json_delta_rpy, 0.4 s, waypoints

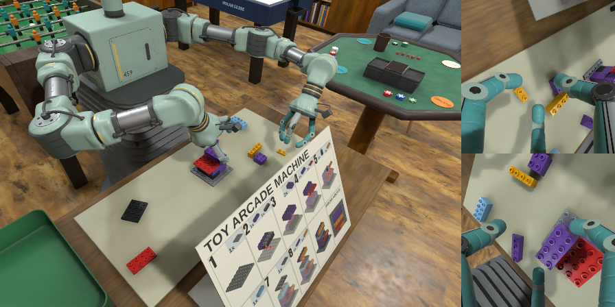R 544 -42 101, -2 53 -85, 2 -85 -53, 87, tips 0 -52 146, 45 26 147, -44 26 147. L 680 146 81, 7 -60 -80, 10 -79 60, 46, tips 0 31 146, 27 -16 147, -27 -15 146. Base. Camera 957 -500 656, -45 56 -69, 75 66 5

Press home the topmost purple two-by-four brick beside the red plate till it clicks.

{"right": {"position": {"x": -29.1, "y": 7.1, "z": 15.2}, "rotation": {"roll": -18.7, "pitch": 2.6, "yaw": 1.1}, "grip": 0.62, "thumb": {"thumb_x": 0.0, "thumb_y": -0.2, "thumb_z": 0.0}, "index": {"index_x": 0.4, "index_y": 0.1, "index_z": 0.0}, "middle": {"middle_x": -0.4, "middle_y": 0.1, "middle_z": 0.0}}, "left": {"position": {"x": -0.3, "y": 0.7, "z": 0.1}, "thumb": {"thumb_x": 0.0, "thumb_y": -0.4, "thumb_z": 0.2}, "index": {"index_x": -0.1, "index_y": 0.1, "index_z": 0.1}, "middle": {"middle_x": 0.4, "middle_y": -0.4, "middle_z": 0.1}}, "base": {"forward": 0.0, "left": 0.1, "turn_left": 0.0}}
